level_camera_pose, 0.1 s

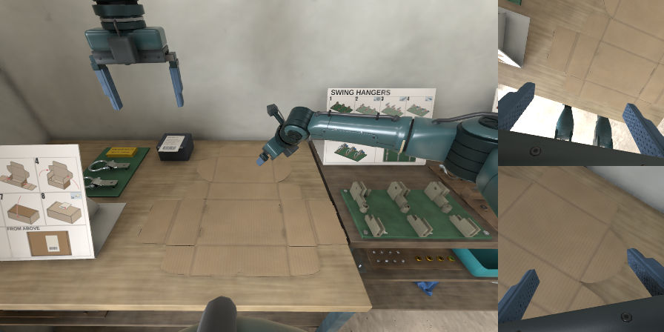R 77 388 552, -19 79 59, 73 -29 62, 110. L -199 159 399, 0 100 0, 99 0 12, 110. Base. Camera 538, 0 63 77, 100 0 0
R519597388481579559573471562110 L450540350500600500599500512110 B500500500

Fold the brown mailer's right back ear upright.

R528601385493590543589487543110
